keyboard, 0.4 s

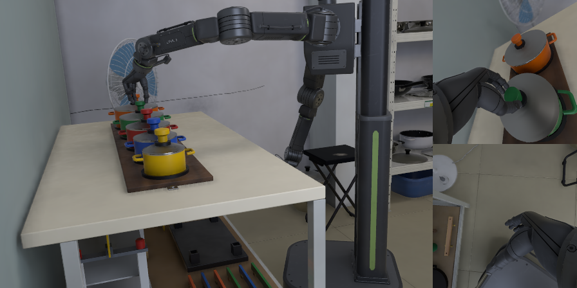R 249 736 1943, -43 64 -64, 7 73 68, 81, tips 13 -10 103, 18 89 104, 3 90 105, -11 90 102, -24 88 86. L -277 192 1476, 0 100 0, 76 0 -65, 34, tips 25 -16 104, 20 -65 106, 5 -60 105, -8 -36 47, -18 -35 43. Base. Camera 1177, -1 24 97, 100 6 0

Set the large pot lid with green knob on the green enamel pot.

L> d48 r48 s5 q1 z33 thumb -10 14 0 index 0 -15 -1 middle 0 -16 0 ring 0 1 4 little 0 1 3
